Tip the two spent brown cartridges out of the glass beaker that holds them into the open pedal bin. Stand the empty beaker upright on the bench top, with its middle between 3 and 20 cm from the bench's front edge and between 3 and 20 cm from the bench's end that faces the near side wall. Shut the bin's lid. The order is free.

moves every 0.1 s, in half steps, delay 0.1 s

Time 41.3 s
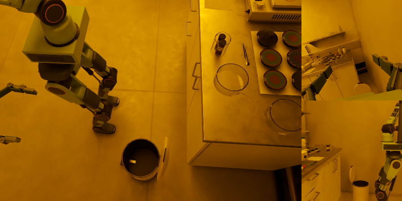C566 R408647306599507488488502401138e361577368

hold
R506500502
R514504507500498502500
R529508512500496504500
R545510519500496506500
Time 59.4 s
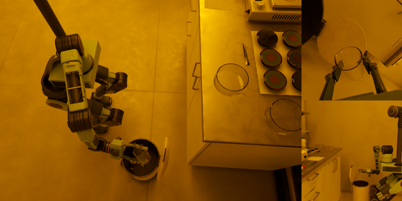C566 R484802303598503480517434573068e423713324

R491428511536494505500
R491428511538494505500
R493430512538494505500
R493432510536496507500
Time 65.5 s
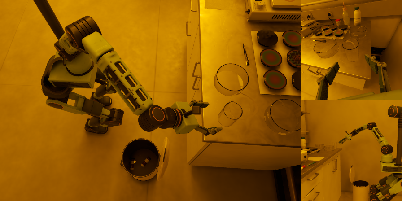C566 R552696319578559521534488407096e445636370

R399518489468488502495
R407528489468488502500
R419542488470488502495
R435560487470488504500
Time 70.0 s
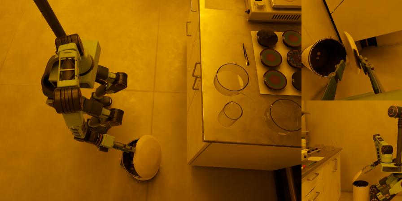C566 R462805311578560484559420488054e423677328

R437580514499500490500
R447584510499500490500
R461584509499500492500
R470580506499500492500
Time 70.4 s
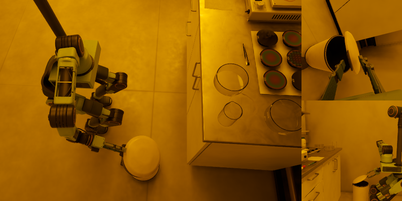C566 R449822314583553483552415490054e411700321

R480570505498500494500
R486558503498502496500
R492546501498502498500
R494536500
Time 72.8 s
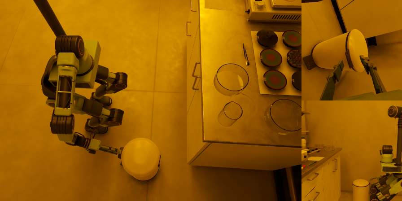C566 R437845316586548482547412491066e399728324

R451438509500500500538
R455428509
R457422509500498498535
R457420507e492438495
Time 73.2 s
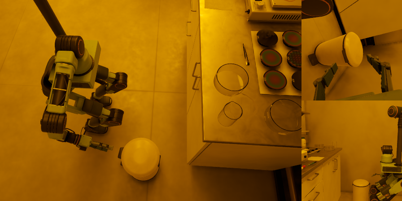C566 R427831318586548482547412491111e395717322

R461428507500500500524e494442498
R472446506
R482466505500498498500
R492484501
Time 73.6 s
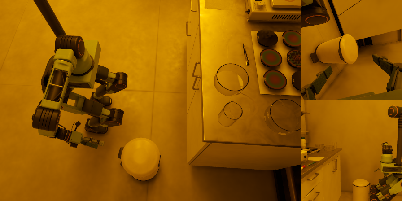C566 R420817320586548482547412491138e393704321

hold
hold
hold
hold
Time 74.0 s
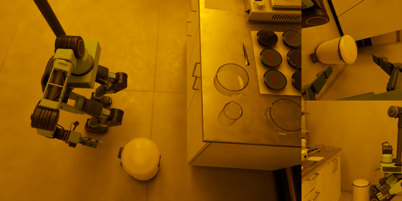C566 R419816320586547483546412491138e392702322

hold
hold
hold
hold
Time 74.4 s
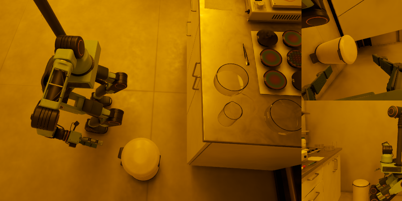C566 R419816320586547483546412491138e392703322

hold
hold
hold
hold
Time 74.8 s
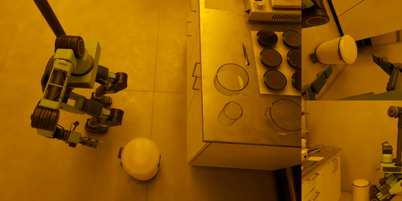C566 R419816320586547483546412491138e392703322

done
